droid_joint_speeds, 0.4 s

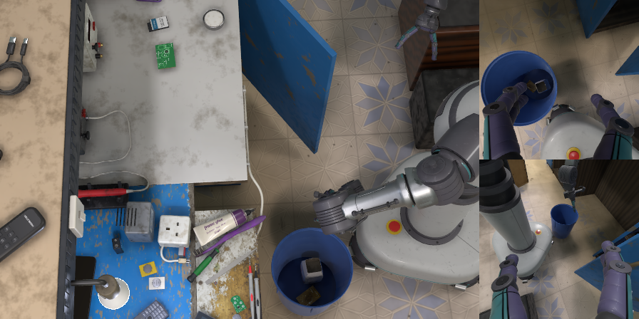R joints 121 45 22 102 -1 -53 -46, 285 -146 722, -26 74 -62, 88 45 17, 83, tips 0 -50 96, 8 49 97, -8 49 97. L joints 56 50 51 102 9 54 42, 230 261 459, 35 19 -92, 43 -90 -2, 67, tips 0 40 96, 8 -38 97, -8 -38 97. Torso joints 127. Camera -49 838 2367, 27 -26 -93, -74 -67 -2

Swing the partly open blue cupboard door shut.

[0.07, 0.10, -0.09, 0.01, -0.06, -0.07, -0.03, 0.00, 0.000, 0.000, 0.000, 0.000, 0.000, 0.000, 0.000, 0.000, 0.000, 0.35, -0.35, 0.10, 0.26, 0.32, 0.25, -0.24, 0.33, 0.000, -0.012, 0.000, 0.000, 0.017, 0.000, 0.000, 0.015, 0.000, 0.000]
